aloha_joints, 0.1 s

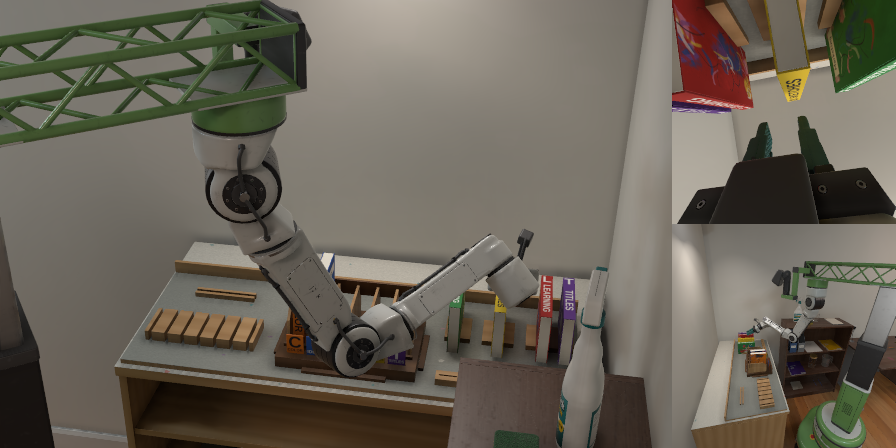R joints 19 20 -26 90 53 -64 132, 950 110 176, 54 70 -47, -79 61 0, 35. Torso joints 590. Base. Camera -151 -1291 1260, 39 79 -48, 89 -45 0
[0.339, 0.358, -0.446, 1.573, 0.925, -1.111, 2.301, 0.37, 0.590, 0.000, 0.000, 0.000]

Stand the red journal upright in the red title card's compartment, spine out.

[0.266, 0.548, -0.481, 1.361, 0.835, -1.146, 2.402, 0.37, 0.589, 0.000, 0.000, 0.000]
